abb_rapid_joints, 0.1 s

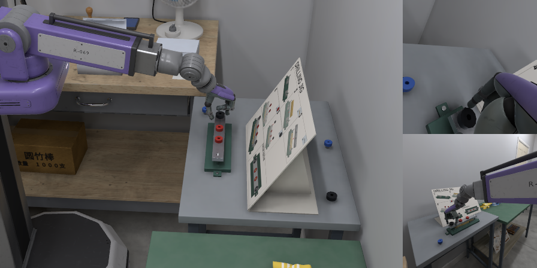R joints 9 80 43 24 -51 -44, 653 -18 905, -1 -1 -100, 91 42 -1, 23, tips 15 18 122, 15 77 123, 6 36 86, -9 31 79, -18 32 70. Torso joints 696. Base. Camera 510 -1499 1844, 5 82 -57, 100 -5 1
MoveAbsJ [8.5,80.2,42.5,24.2,-51.1,-43.8], vmax, fine, tool0;
g_MoveTo 22.9;
Set_thumb [14.9,18.4,122.0];
Set_index [15.3,76.6,122.9];
Set_middle [6.2,36.2,86.3];
Set_ring [-9.1,31.1,79.0];
Set_little [-18.2,32.2,70.3];
Set_torso [696.2];
Set_base [0.0,0.0,0.0];

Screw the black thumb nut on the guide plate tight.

MoveAbsJ [12.1,81.0,91.7,36.2,-69.0,-76.2], vmax, fine, tool0;
g_MoveTo 22.8;
Set_thumb [15.0,18.5,122.0];
Set_index [15.2,76.3,122.9];
Set_middle [6.3,35.9,85.9];
Set_ring [-9.1,30.9,77.4];
Set_little [-17.8,32.9,71.0];
